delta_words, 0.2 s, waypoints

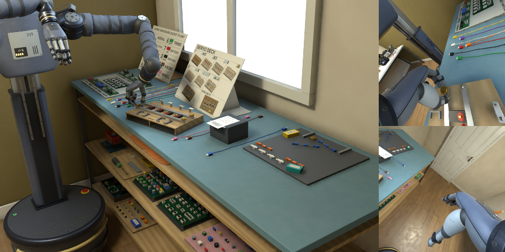R -500 376 1578, 0 100 0, 52 0 -85, 96, tips 15 -12 123, 21 106 124, 4 106 125, -13 107 122, -28 104 102. L -278 680 1874, 0 100 1, 93 0 -37, 26, tips 15 -26 124, 24 -67 125, 6 -67 125, -10 -41 65, -21 -40 59. Base. Camera 1544, -2 40 92, 100 5 0

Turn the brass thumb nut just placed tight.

R right 0t500500500 L up 1 tipnear 1 ccw 27 open 1t500501500i500501500m500500500r500500501l500501501 B500500500
